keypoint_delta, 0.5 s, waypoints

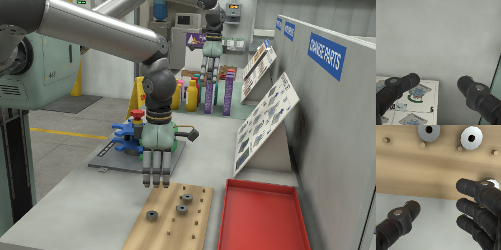R -52 413 767, 1 100 1, 2 1 -100, 39, tips 0 -29 145, 23 28 147, 0 28 147, -23 27 147. L 106 280 1348, 0 100 -1, 16 1 99, 41, tips 0 30 145, 23 -102 129, 0 -28 146, -23 -100 131. Base. Camera 495, 2 34 94, 100 -6 0

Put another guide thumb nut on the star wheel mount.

R498528423514499498483500501t500501500i500499500m500499500r500499500 L500500499501500505500500496t500500500i500501500m500500500r500497497 B500500500
